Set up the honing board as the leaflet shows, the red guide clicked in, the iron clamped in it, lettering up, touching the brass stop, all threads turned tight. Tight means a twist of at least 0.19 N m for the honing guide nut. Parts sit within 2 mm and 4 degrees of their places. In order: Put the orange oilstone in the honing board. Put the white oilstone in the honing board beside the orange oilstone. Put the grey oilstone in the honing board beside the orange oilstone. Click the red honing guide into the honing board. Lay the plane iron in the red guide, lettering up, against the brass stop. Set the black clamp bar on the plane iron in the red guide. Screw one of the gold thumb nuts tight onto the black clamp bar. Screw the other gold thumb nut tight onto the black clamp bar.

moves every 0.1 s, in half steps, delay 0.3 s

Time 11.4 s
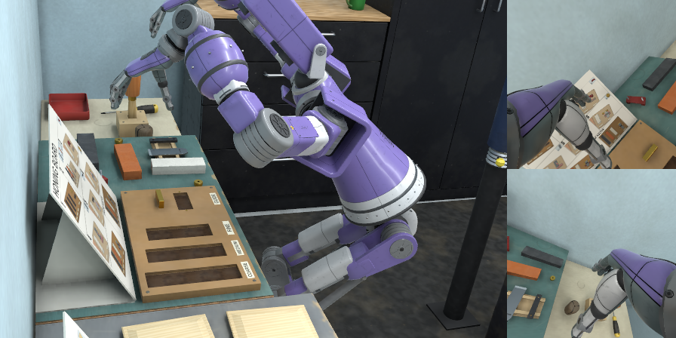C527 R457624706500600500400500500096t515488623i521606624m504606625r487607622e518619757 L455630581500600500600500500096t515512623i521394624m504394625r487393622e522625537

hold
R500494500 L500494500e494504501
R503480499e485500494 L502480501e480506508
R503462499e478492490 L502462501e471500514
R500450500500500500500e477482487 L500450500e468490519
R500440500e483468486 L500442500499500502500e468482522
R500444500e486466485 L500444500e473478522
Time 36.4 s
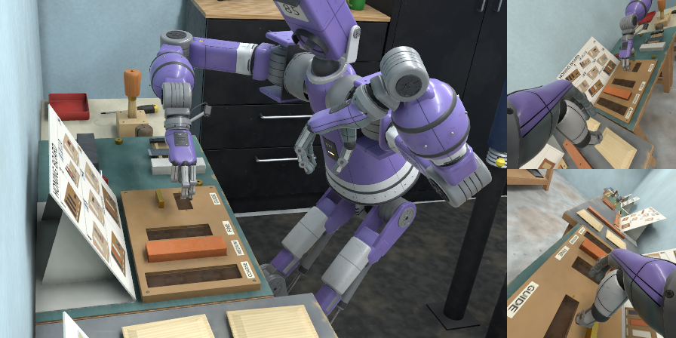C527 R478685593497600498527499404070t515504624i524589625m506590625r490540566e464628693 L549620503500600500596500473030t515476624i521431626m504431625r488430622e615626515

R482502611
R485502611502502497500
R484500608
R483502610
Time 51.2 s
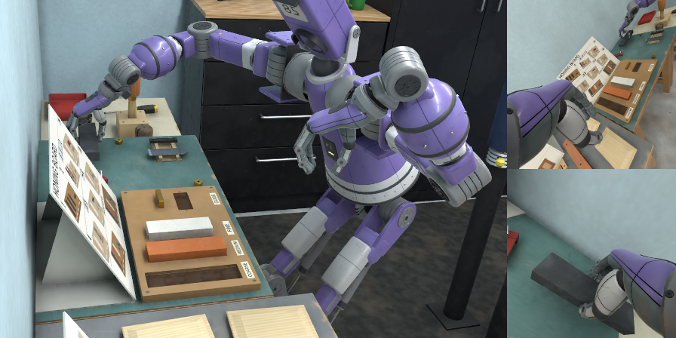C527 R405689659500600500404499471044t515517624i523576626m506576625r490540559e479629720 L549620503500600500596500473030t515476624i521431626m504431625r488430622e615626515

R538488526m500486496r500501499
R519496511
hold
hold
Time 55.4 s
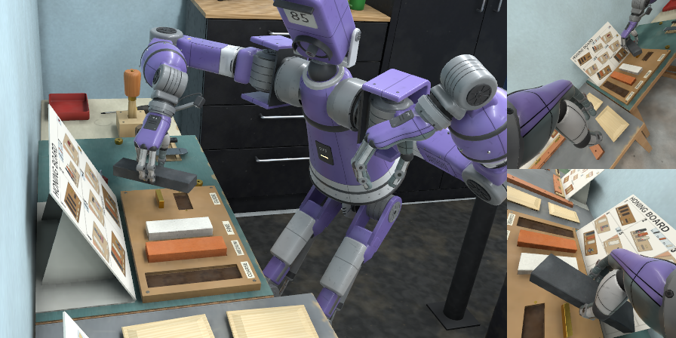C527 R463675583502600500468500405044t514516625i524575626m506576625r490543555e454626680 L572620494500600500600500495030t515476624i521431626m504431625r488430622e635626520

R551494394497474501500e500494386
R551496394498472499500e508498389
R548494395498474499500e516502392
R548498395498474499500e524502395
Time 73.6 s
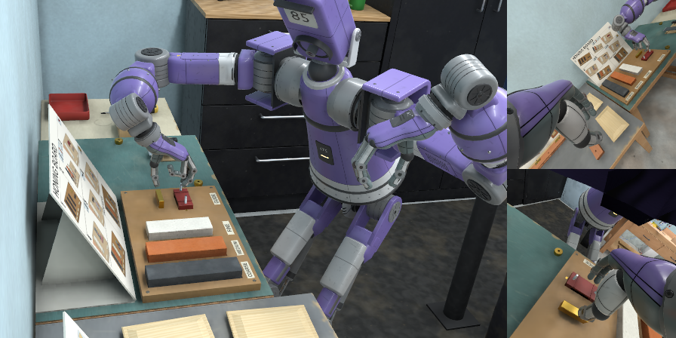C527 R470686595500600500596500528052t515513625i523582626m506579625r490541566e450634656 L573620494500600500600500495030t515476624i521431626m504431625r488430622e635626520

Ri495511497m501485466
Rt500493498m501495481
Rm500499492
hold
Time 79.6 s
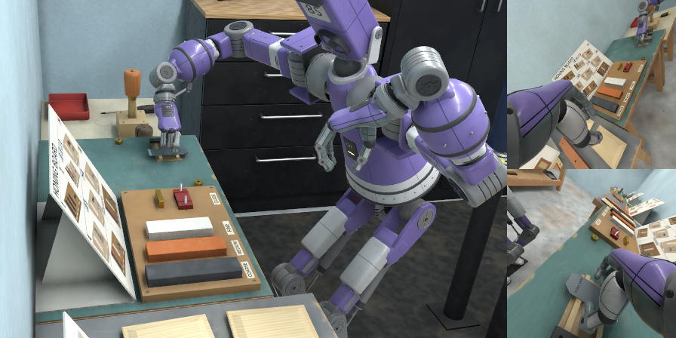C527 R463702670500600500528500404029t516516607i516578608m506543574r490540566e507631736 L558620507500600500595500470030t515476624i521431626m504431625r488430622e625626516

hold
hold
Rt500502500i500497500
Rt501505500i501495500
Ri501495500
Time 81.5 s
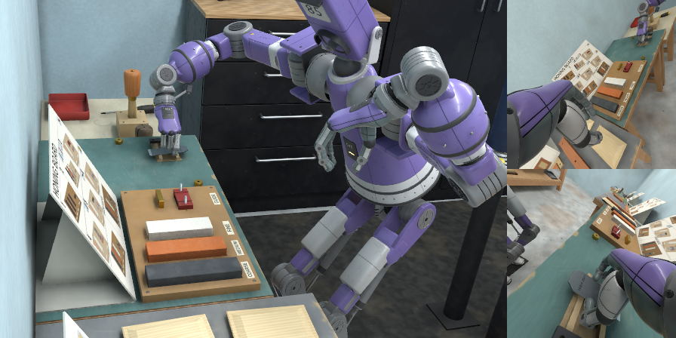C527 R463701670500600500528500404021t516521607i517572608m506544567r490541559e507631736 L558620507500600500595500470030t515476624i521431626m504431625r488430622e625626516

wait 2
R500498500
R499492497
R501482496
R504466483
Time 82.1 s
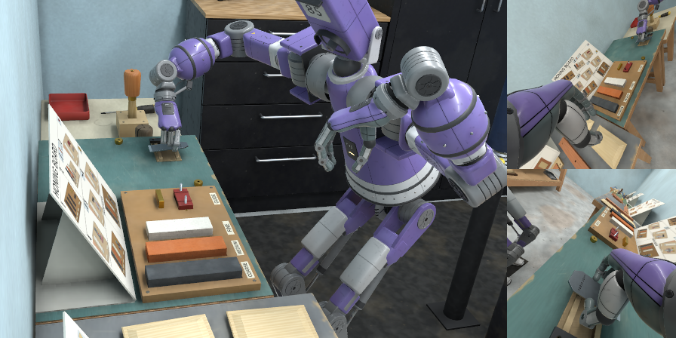C527 R463699670500600500528500404021t516521607i517572608m506544568r490542561e507631736 L558620507500600500595500470030t515476624i521431626m504431625r488430622e625626516

R511448466502500501500
R519446440503500502500
R526464416503498502500
R531482398503498502500e456506465
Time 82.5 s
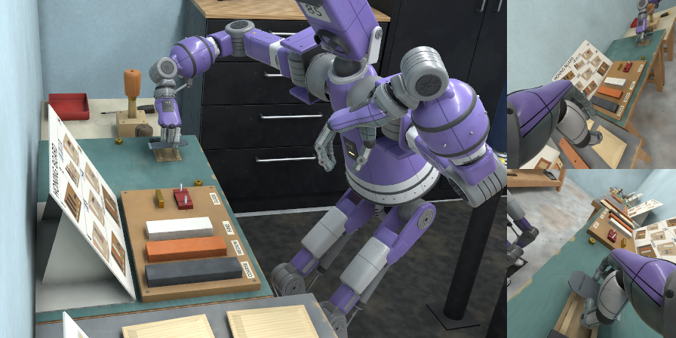C527 R463694668500600500528500404021t516521607i517572608m506544568r490542561e507630736 L558620507500600500595500470030t515476624i521431626m504431625r488430622e625626516

R532494393e452504457
R532498396502498501500
R535500393503498502500
R533498392
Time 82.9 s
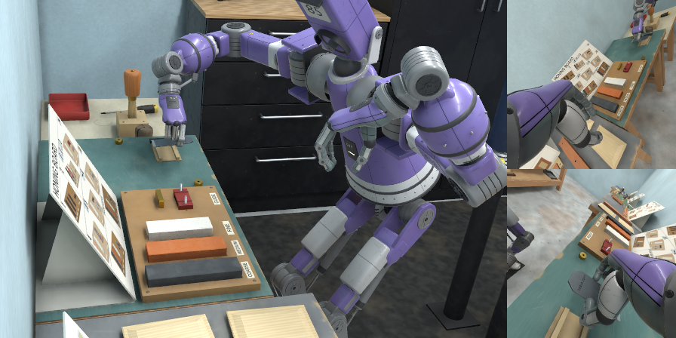C527 R469688650498600503529503404021t516521607i517572608m506544568r490542561e500631730 L558620507500600500595500470030t515476624i521431626m504431625r488430622e625626516

R536498391502500504500
R534500394
R535498393501498503500e453502412
R530500399501498503500e459496411
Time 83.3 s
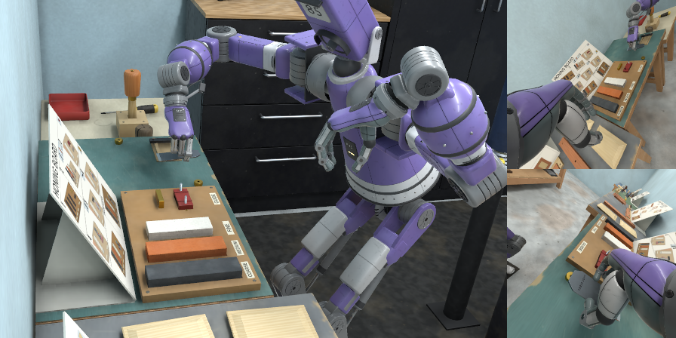C527 R475688631497600505530505405021t516521607i517572608m506544568r490542561e491632720 L558620507500600500595500470030t515476624i521431626m504431625r488430622e625626516

R528500410502498504500
R523508431
R514520459
R505532486t501503499i500496498
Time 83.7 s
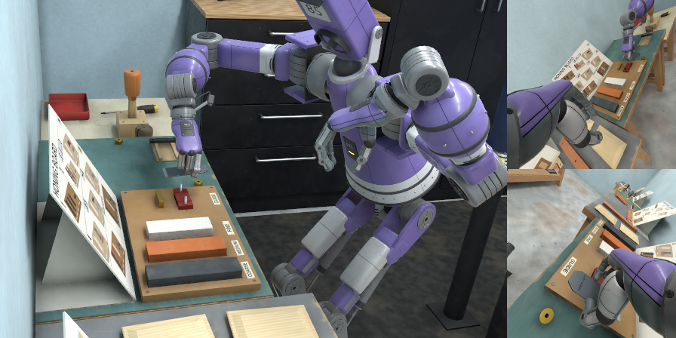C527 R482688608495600506531508405021t516521607i517572608m506544568r490542561e480633698 L558620507500600500595500470030t515476624i521431626m504431625r488430622e625626516

R502534497
R500524500
hold
R500502500
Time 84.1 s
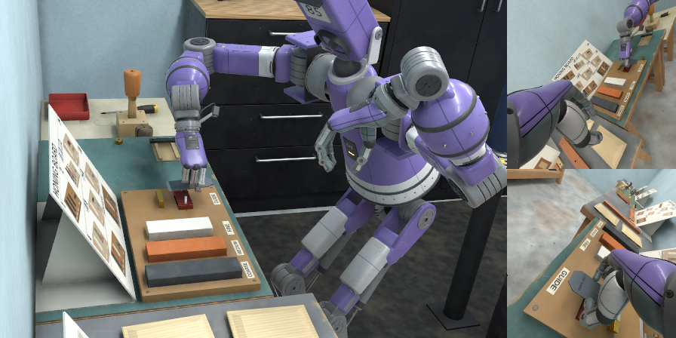C527 R485692600494600507531509405021t517521607i517572608m506544568r490542561e479636692 L558620507500600500595500470030t515476624i521431626m504431625r488430622e625626516

hold
hold
R502508501501496503500
R503518502502494504500
R503518502
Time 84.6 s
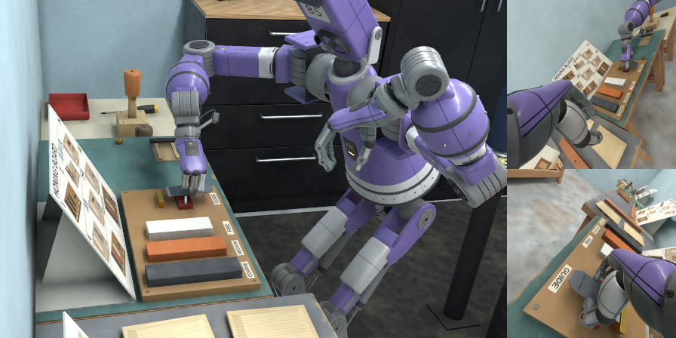C527 R485695600494600507531508405021t517521607i517572608m506544568r490542561e479636692 L558620507500600500595500470030t515476624i521431626m504431625r488430622e625626516

R500512500
R499506497
R499504494
hold
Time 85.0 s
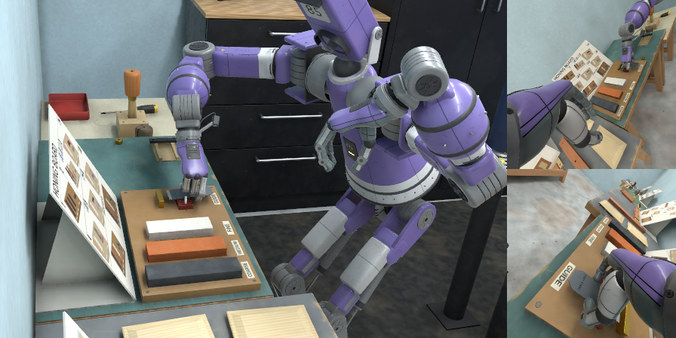C527 R485697600492599508533510406021t517521607i517572608m506544568r490542561e479637692 L558620507500600500595500470030t515476624i521431626m504431625r488430622e625626516

R498500496499498502500
R498500499496498499500
R498500499492500497500
R497502501488502497500
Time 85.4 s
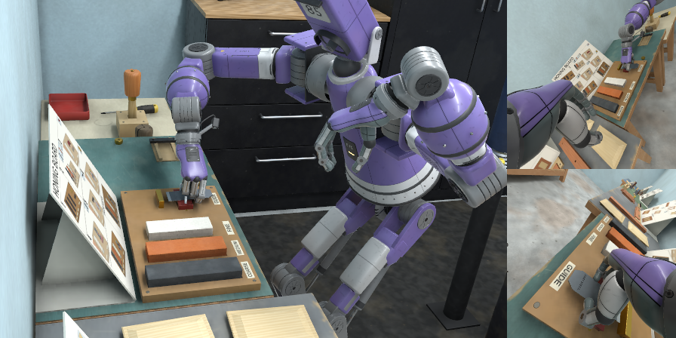C527 R485698600492599508533510406021t518521607i517571607m506544568r490542561e479638691 L558620507500600500595500470030t515476624i521431626m504431625r488430622e625626516

R499502502488502497500
R499500502492502497500
R500500500
hold
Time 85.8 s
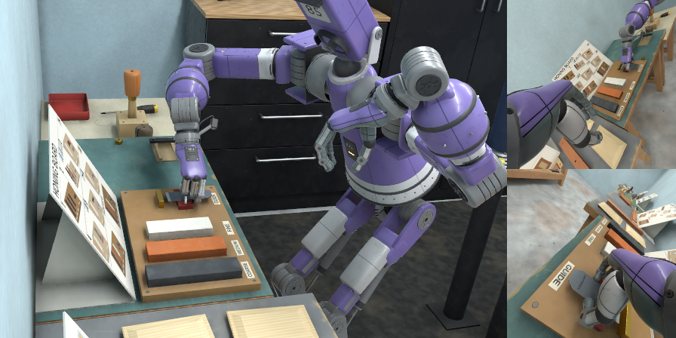C527 R484699599493600502534505406021t518521607i517571607m506544568r490542561e479639693 L558620507500600500595500470030t515476624i521431626m504431625r488430622e625626516

hold
hold
Rt499503499
Rt499502499i500498499
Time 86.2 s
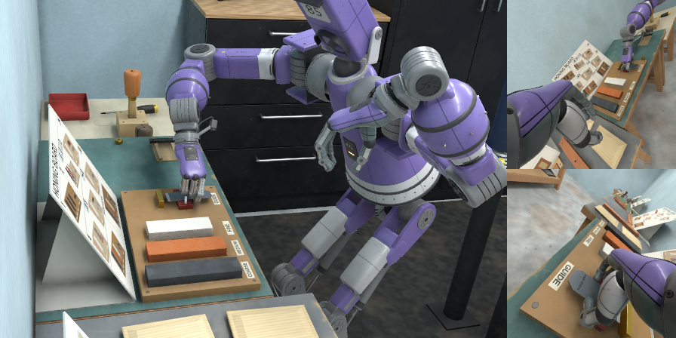C527 R484699599495600499533501406021t518521607i517572607m506544568r490542561e480640695 L558620507500600500595500470030t515476624i521431626m504431625r488430622e625626516

R500498500t501500500i500499500
R501496498t500499500i500501500
R500496500t500498500i500502500
Rt500497500i500503500
R500498500t499497500i499503500
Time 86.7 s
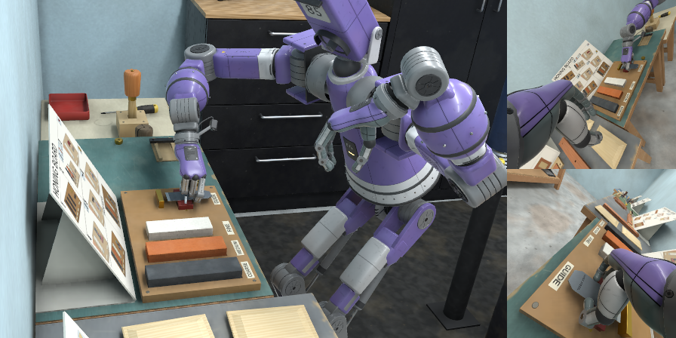C527 R484699599495600499533501406022t518521607i517572607m506544568r490542561e480640695 L558620507500600500595500470030t515476624i521431626m504431625r488430622e625626516

Rt499497500i499504500m500500503r500499503
Rt499498500m500500504r500499504
Rm500500504r500499504
R509500504m500500503
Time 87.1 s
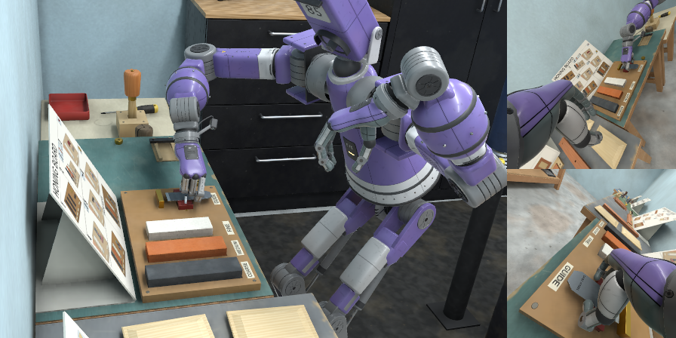C527 R484698599495600499533501406027t517517607i516576607m506544569r490541561e480640695 L558620507500600500595500470030t515476624i521431626m504431625r488430622e625626516

R528500509499502497500
R550500515502504494500r500500501e504496515
R566500521501506491500e506496516
R566502509500506493500e503498507
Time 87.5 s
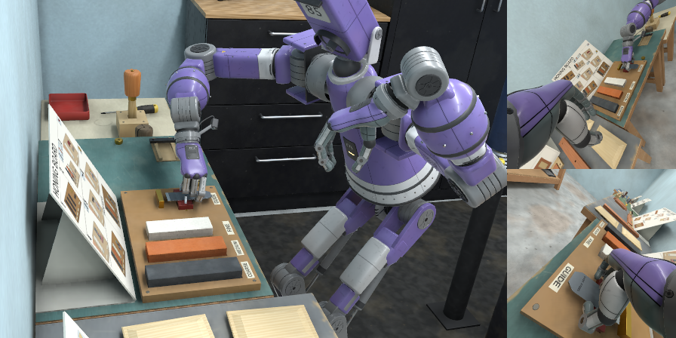C527 R486698600495600499533501406029t516516607i516578607m506543574r490540565e480640695 L558620507500600500595500470030t515476624i521431626m504431625r488430622e625626516

R552510485501504496500
R528510466
R509510465
R495506475
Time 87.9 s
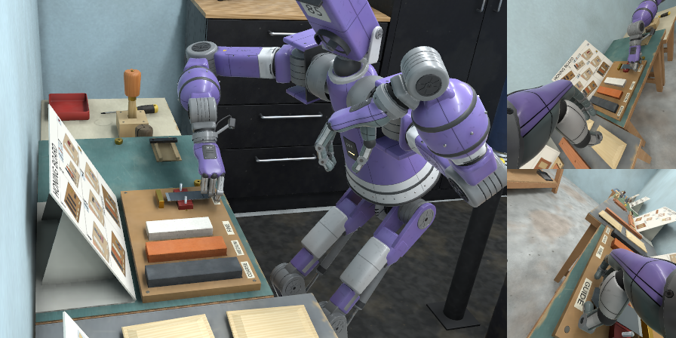C527 R499699601499600500529500404029t516516607i516578607m506543574r490540566e481640696 L558620507500600500595500470030t515476624i521431626m504431625r488430622e625626516

R487502487
R483500493
R482500495t499500500
R486500495
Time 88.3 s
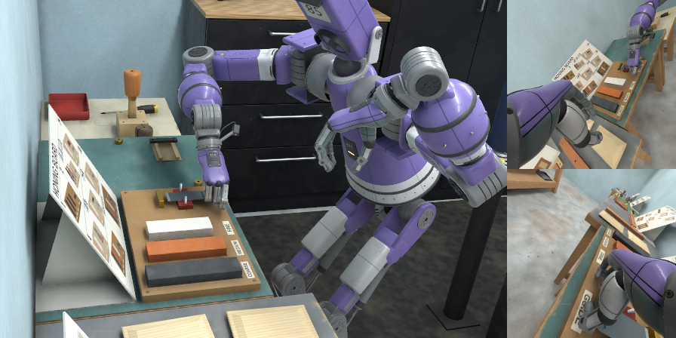C527 R499700596500600500529500404029t517516607i516578607m506543574r490540566e479641691 L558620507500600500595500470030t515476624i521431626m504431625r488430622e625626516

hold
R502498501
R508492503
R509478504t499500500
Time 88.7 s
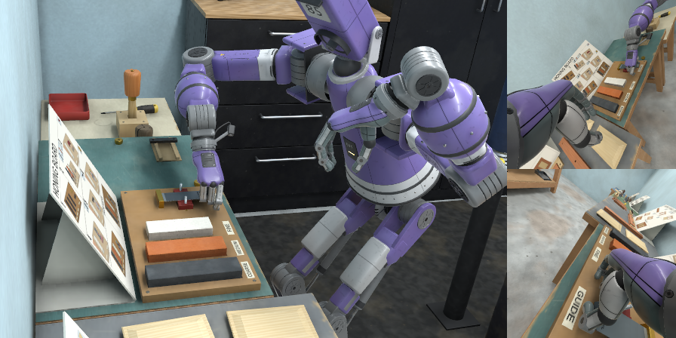C527 R497700595500600500529500404029t517516607i516578607m506543574r490540566e479641690 L558620507500600500595500470030t515476624i521431626m504431625r488430622e625626516

R508462503
R502454501
R500460500
R500474500
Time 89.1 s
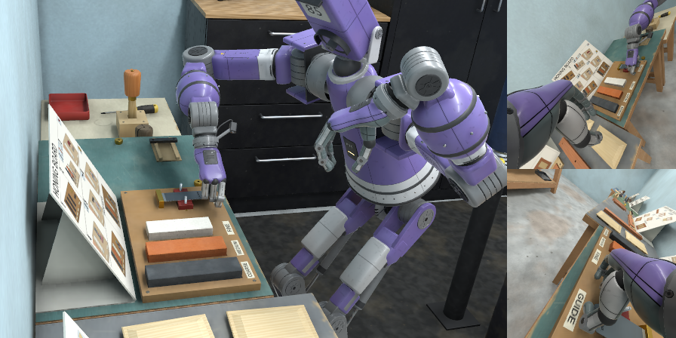C527 R498696595500600500529500404029t516516607i516578607m506543574r490540566e479639691 L558620507500600500595500470030t515476624i521431626m504431625r488430622e625626516

hold
hold
hold
hold
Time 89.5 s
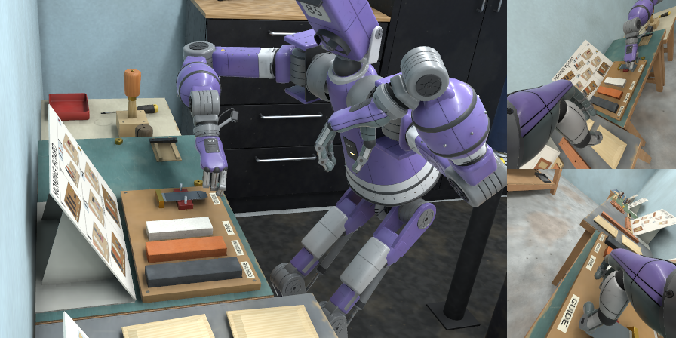C527 R498690596500600500529500404029t516516607i516578607m506543574r490540566e479637691 L558620507500600500595500470030t515476624i521431626m504431625r488430622e625626516

hold
R499500497
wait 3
Rt501500501i500501502m500500501
Rt502496508i500507510m499501512
